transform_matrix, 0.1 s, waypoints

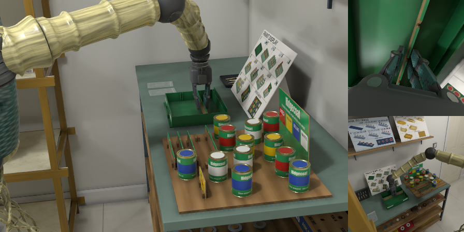R 922 -15 892, 0 -1 -100, 85 -52 1, 20. Base. Camera -255 -1405 1574, 55 74 -37, 79 -61 -5
matrix: 0.524 0.852 0.001 0.922 0.852 -0.524 -0.010 -0.015 -0.008 0.006 -1.000 0.892; gripper: 0.020
base: 0.000 0.000 0.000

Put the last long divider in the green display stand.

matrix: 0.518 0.855 -0.002 0.920 0.855 -0.518 -0.005 -0.017 -0.005 0.001 -1.000 0.943
base: 0.000 0.000 -0.001
